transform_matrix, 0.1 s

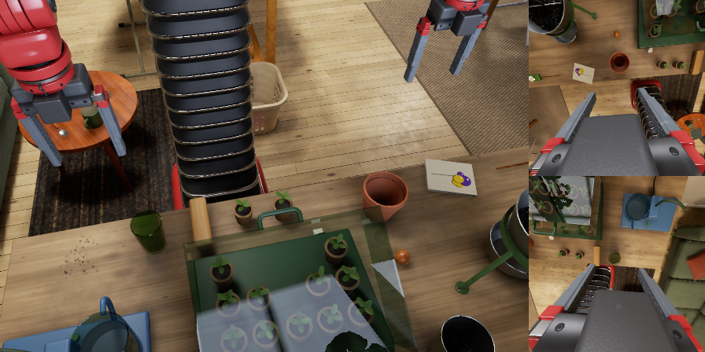R 682 -205 459, 0 0 -100, 0 -100 0, 80. L 596 394 436, 1 1 -100, 0 -100 -1, 80. Camera 1110 -40 904, -59 13 -80, 22 98 0
right matrix: 1.000 -0.001 0.001 0.682 -0.001 -1.000 0.000 -0.205 0.001 0.000 -1.000 0.459; gripper: 0.080
left matrix: 1.000 -0.003 0.008 0.596 -0.004 -1.000 0.009 0.394 0.008 -0.009 -1.000 0.436; gripper: 0.080

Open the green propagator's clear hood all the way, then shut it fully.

right matrix: 1.000 -0.001 0.001 0.681 -0.001 -1.000 0.000 -0.206 0.001 0.000 -1.000 0.460
left matrix: 1.000 -0.003 0.008 0.594 -0.004 -1.000 0.009 0.393 0.008 -0.009 -1.000 0.438; gripper: 0.040
